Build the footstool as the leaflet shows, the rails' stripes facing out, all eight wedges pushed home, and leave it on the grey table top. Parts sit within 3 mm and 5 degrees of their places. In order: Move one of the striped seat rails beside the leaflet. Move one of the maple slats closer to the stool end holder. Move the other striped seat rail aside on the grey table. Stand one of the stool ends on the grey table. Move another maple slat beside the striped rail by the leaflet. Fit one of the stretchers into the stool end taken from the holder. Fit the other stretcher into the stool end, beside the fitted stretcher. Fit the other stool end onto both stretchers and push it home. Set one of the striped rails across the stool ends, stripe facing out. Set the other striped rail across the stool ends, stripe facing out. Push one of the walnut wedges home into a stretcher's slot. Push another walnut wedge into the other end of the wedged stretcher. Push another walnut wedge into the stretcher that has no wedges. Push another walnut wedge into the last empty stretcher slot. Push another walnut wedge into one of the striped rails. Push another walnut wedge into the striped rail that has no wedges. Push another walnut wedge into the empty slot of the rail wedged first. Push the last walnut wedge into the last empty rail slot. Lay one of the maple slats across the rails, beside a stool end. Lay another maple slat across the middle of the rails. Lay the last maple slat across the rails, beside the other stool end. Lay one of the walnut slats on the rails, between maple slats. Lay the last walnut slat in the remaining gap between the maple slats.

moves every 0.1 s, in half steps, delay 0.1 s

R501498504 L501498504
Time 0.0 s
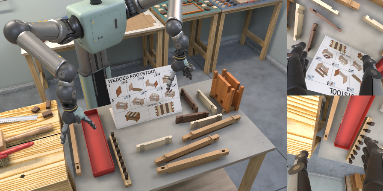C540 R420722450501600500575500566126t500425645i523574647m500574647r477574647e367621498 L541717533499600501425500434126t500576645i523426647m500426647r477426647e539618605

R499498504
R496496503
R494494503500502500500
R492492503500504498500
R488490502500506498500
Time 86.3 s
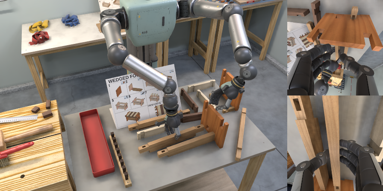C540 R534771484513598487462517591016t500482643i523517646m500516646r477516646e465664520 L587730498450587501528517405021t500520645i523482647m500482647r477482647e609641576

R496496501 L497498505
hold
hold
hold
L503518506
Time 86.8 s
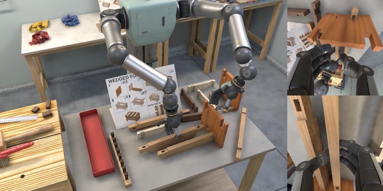C540 R534771484513598487462517591016t500482643i523517646m500516646r477515646e464664520 L587730498450587501528517405021t500520645i523482647m500482647r477482647e610641576

L507534507500498500500
L507534505
L503520504
L499514504
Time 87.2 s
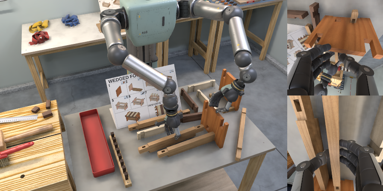C540 R534771484513598487462517591016t500482643i523517646m500516646r477515646e464664520 L588735498450587501528517406021t500520645i523482647m500482647r477482647e610644575

L497518507500500500500
hold
Lt500503502
L497516509
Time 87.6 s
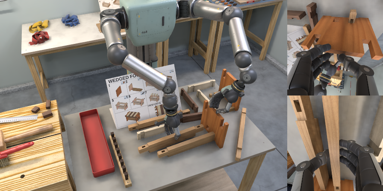C540 R534771484513598487462517591016t500482643i523517646m500516646r477515646e464664520 L588736498450587499528515405018t500518643i523482647m500482647r477482647e611645575

Lt500504503
R502496502500500502500 Lt500505503
R515500504505500507500 Lt500506503
R529504506510502511500 Lt500506503
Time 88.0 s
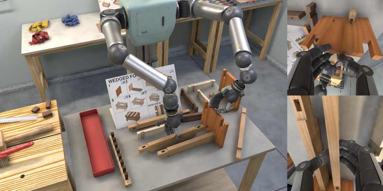C540 R534771484512598488462516591016t500482643i523517646m500516646r477515646e465664521 L588736498450587499528515405018t500517644i523482647m500482647r477482647e611645575

R530506507507502509500 Lt500507503
R520504509
R509502507
R507500505 Lt500508504
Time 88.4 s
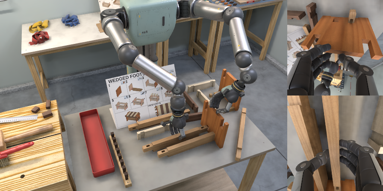C540 R540773486507599492462510592016t500482643i523517646m500516646r477515646e476667524 L588736498450586499528515405018t500517644i523482647m500482647r477482647e611645575

R507498503 Lt500509504
R509498505
R509498505 Lt500509503
R509498507 Lt500509503
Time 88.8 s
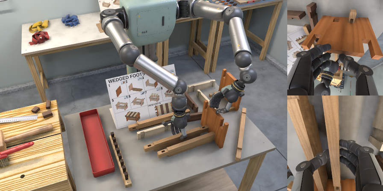C540 R542773486507599492462510592016t500482643i523516646m500516646r477515646e479668525 L588736498450587499528515405019t500518645i523482647m500482647r477482647e611645575

R505496503 Lt500510503
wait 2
Rt500524489i500483492 Lt500511503
hold
Lt500511503
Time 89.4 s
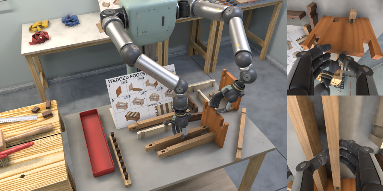C540 R543773487507599492462510592016t500482643i523516646m500516646r477515646e480668525 L588736498450586499528515405019t500518645i523482647m500482647r477482647e611645575

hold
R500498498 Lt500512503
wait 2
R498498502
hold
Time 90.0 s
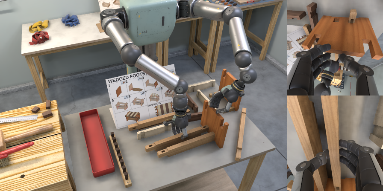C540 R543773486507599492462510592016t500482643i523516645m500516646r477515646e480668525 L588736498450586499528515405020t500519644i523482647m500482647r477482647e611645575

R502498502 Lt500512504
R511498504
R518498509
R522498513
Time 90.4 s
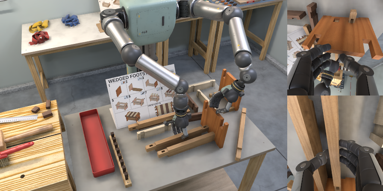C540 R545773487507599492462510592016t500482643i523516645m500516646r477515646e482668526 L588736498450586499528515405020t500519645i523482647m500482647r477482647e611645575

R524498510 Lt500512503
R524498510
R522498511
R520496509
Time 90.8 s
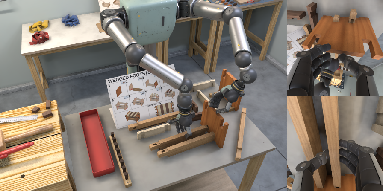C540 R549773489507599492462510592016t500482643i523516645m500516646r477515646e486669528 L588736498450586499528515405020t500519644i523482647m500482647r477482647e611645575

R515496508
R511498506
R507498505
R504498501
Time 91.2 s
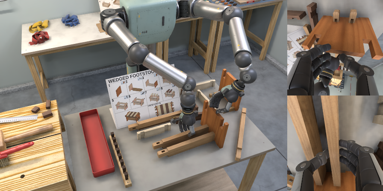C540 R553773491507599492462510592016t500482643i523516645m500516646r477515646e490670530 L588736498450586499528515405020t500519644i523482647m500482647r477482647e611645575

hold
hold
R500498502
R498498502498502500500
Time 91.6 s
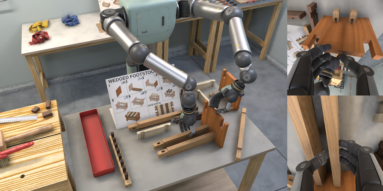C540 R554773491507599492462510592016t500482643i523516645m500516646r477515646e490670530 L588736498450586499528515405020t500519644i523482647m500482647r477482647e611645575

hold
R498498500500502500500t500519493i500488495m500487495r500487495 Lt500511504
Rt500506498i500496498m500495498r500495498
Rt500500499i500501500m500501500r500501500
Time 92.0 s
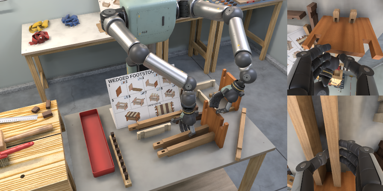C540 R553773491507599492463510592017t500481644i523516645m500516646r477516646e490670530 L588736498450586499528515405020t500519645i523482647m500482647r477482647e611645575

Rt500500499
R498498500t500500499i500501500m500501500 Lt500511503
Rt500500499i500501500m500501500r500501500
R498494500t500498500i500503500m500503500r500503500
R498476500t500495501i500505501m500506500r500507500
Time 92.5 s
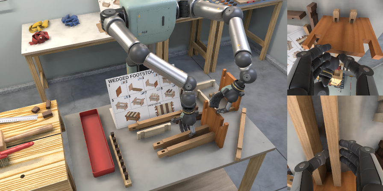C540 R554773491507599492463510592021t500479643i523518646m500518646r477518647e490670530 L588736498450586499528515405020t500519645i523482647m500482647r477482647e611645575

R498458500t500493501i500505501m500506500
R498452500t500495501i500504501
R498454500t500498501i500503500
R498472502i500502500
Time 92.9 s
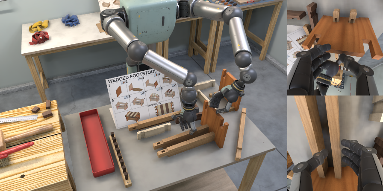C540 R553765491507599491463511592033t500473644i523523646m500524646r477524647e487663528 L588736498450586499528515405020t500519644i523482647m500482647r477482647e611645575

hold
R498500500
hold
L497512507t500512503i500499500m500499500r500498500
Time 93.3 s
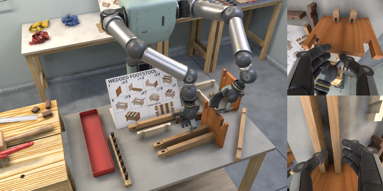C540 R554762491507599492463510592033t500473645i523524646m500524647r477524647e487663528 L588736498450586499528515405020t500519644i523482647m500482647r477482647e611645575

L499480506502498500500t500517503i500495500m500495500r500495500
L502446510502496500500t500521502i500492500m500492500r500492500
L518430536505482495500t500512500i500492500m500492500r500492500
L534440572512468488500t500500498
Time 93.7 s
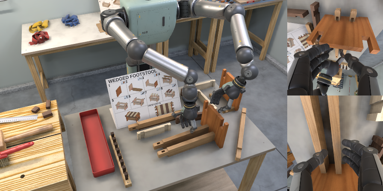C540 R554763490507599492463510592033t500473645i523524646m500524647r477524647e487663528 L589729499450587498531516406041t500534647i523476647m500476647r477476647e612642577

L547456596518454485500t500494498
L553470603520444485500
L550480597520440483500
L549486592518438483500
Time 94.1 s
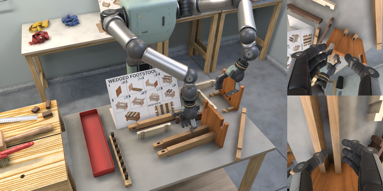C540 R554762491507599492463510592033t500473645i523524646m500524647r477524647e487662528 L600721519462592493565521427041t500531645i523473647m500473647r477472647e627633597

L546488588516436483500
L544488588514436484500
L545488590510436486500
L547492594508436487500e528510585
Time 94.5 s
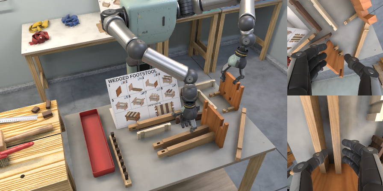C540 R554762491507599492463510592033t500473645i523524646m500524647r477524647e487663528 L613718540480597487595516474040t500530645i523473647m500472647r477472647e640634622

L552496597506436487500
L552500597502438488500
L547508592500446490500
L538516577499460492500
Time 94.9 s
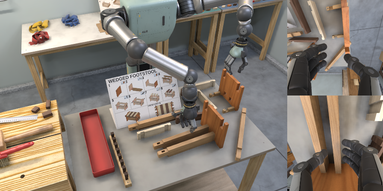C540 R554762491507599492463510592033t500473645i523524646m500524647r477524647e487662528 L624719559494598484598509515040t500530645i523473647m500472647r477472647e644638639

L524530549499476496500
L510540525502486498500
L501526508502494498500
hold
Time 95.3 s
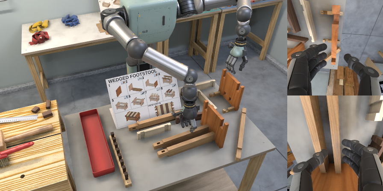C540 R554762491507599492463510592033t500473645i523524646m500524647r477524647e487662528 L629725568499599483595506532040t500530645i523473647m500472647r477472647e646646650

L496498501
L496498503
hold
hold
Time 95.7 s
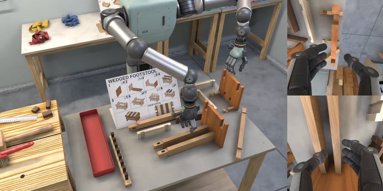C540 R554762491507599492463510592033t500473645i523524646m500524647r477524647e487662528 L629726568500599483595506532040t500530645i523473647m500472647r477472647e646647650

hold
L496498499
hold
hold
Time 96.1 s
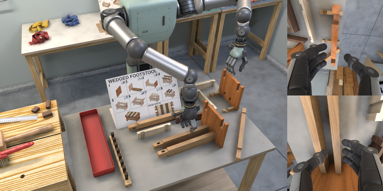C540 R554762491507599492463510592033t500473645i523524646m500524647r477524647e487662528 L629726568500599483595506532040t500530645i523473647m500472647r477472647e646647650

hold
L490522504t500496500i500504500m500504500r500504500
L484550502t500495500i500506500m500506500r500505500
L486572502502500502500t500495500i500505500r500505500
L494580501i500502499m500502499r500501499
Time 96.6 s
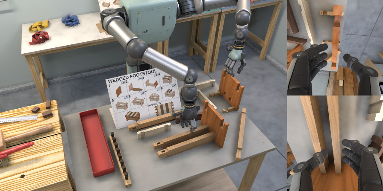C540 R554762491507599492463510592033t500473645i523524646m500524647r477524647e487662528 L627731568500599483595506532035t500528645i523475647m500475647r477475647e646648649

L496580501t500491498i500505499m500505499r500505499e503524481
L498570502t500498500i500501500m500501500r500501500e504532487
L498554502t500495499i500503500m500503500r500502500e502530488
L496542503t500502501i500498501m500498501r500499501
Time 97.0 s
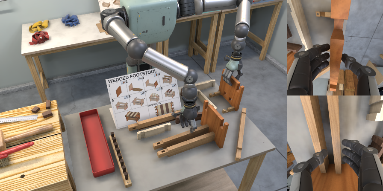C540 R554762491507599492463510592033t500473645i523524646m500524647r477524647e487662528 L627748568499599485595506532025t500522644i523480646m500480646r477479646e647653646

L496528501i500498500m500498500
L496516501t500500501i500502500m500501500r500501500
L496508501t500496500i500505500m500505500r500505500
L498502502t500495500
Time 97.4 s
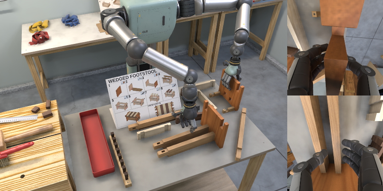C540 R554762491507599492463510592033t500473645i523524646m500524647r477524647e487662528 L627756568499599484595506532026t500522645i523480647m500479647r477479647e647656644

L498500502t500495500i500505500m500505500r500505500
Lt500495500i500505500m500505500r500505500
Lt500495500m500505500r500505500
Lt500489496i500505498m500505498r500505498
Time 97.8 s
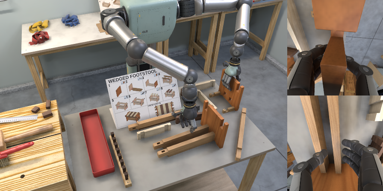C540 R554762491507599492463510592033t500473645i523524646m500524647r477524647e487662528 L627757568499599484595506532016t500518645i523485647m500485647r477485647e647656644

Lt500479489i500510495m500510495r500509495
Lt500476488i500512495m500511495r500510495
Lt500480490i500511496m500510496
Lt500479489i500513495m500513495r500512496
Lt500478489
hold
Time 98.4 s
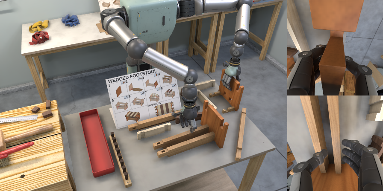C540 R554762491507599492463510592033t500473645i523524646m500524647r477524647e487662528 L627757568499599484595506532012t500516644i523486646m500486646r477486646e647656644

hold
hold
hold
L498494500
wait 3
L496468503
L494438501
L480420487496514501500
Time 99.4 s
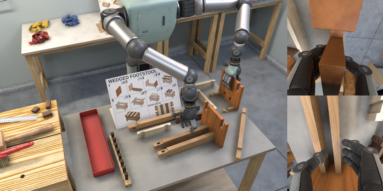C540 R554762491507599492463510592033t500473645i523524646m500524647r477524647e487662528 L627754568499599484595506532012t500516644i523486646m500486646r477486646e647656645

L463414473490530502500
L446414464485544506500
L433422462481552511500
L425426459478556516500
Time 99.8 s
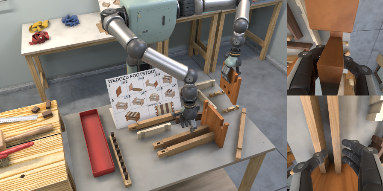C540 R554762491507599492463510592033t500473645i523524646m500524647r477524647e487662528 L618735561490597477599511506012t500516644i523486646m500486646r477486646e646652647

L421430462477554520500
L417432462477550520500e498484488
L419436464479542520500e497478480
L425440463482534517500e498482472
